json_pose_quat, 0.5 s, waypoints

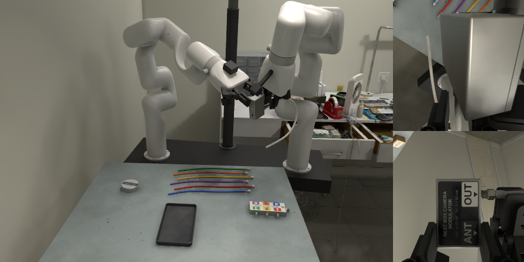R 430 101 371, 52 75 -41, -74 63 21, 44. L 399 170 354, -36 -11 -93, -57 -76 31, 20. Camera 1442 110 665, -91 -16 -38, -17 98 0
{"right": {"position": [0.430, 0.101, 0.371], "rotation": [0.446, -0.300, 0.786, 0.306], "gripper": 0.044}, "left": {"position": [0.399, 0.170, 0.354], "rotation": [0.112, 0.926, -0.326, -0.156], "gripper": 0.020}}

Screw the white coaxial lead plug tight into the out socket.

{"right": {"rotation": [0.446, -0.299, 0.786, 0.307], "gripper": 0.034}, "left": {"position": [0.403, 0.178, 0.342], "rotation": [0.375, 0.891, -0.225, -0.117]}}
